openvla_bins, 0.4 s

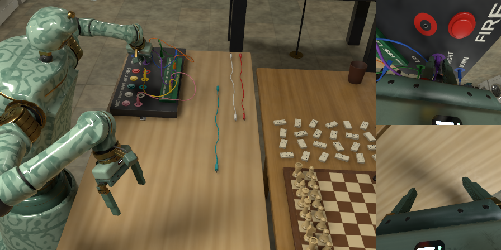R -153 180 1162, 31 84 45, -45 54 -71, 110. L -198 -303 2087, 15 39 91, -95 -19 24, 20. Base. Camera 1840, 1 -80 -60

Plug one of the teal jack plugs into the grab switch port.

128 128 128 128 128 128 255 126 119 107 125 132 132 46 128 128 128
